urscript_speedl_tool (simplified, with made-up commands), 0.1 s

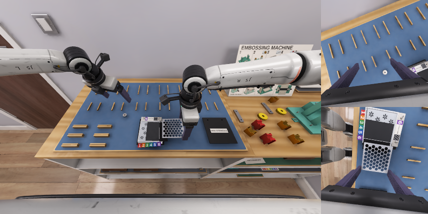R 105 435 247, 5 100 0, 1 0 100, 99. L -225 402 401, 9 94 33, 97 0 -26, 120. Base. Head 0 50. Camera 1353, 0 77 64, 100 0 0

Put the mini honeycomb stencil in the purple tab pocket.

right: speedl(in_tool([-0.004, -0.010, 0.028, -0.02, 0.00, -0.03]), a=5)
right: rq_move(65)
left: speedl(in_tool([0.000, 0.000, 0.000, 0.00, 0.00, 0.00]), a=5)
left: rq_move(17)
set_base([0.000, 0.000, 0.00])
set_head([0.00, 0.00])
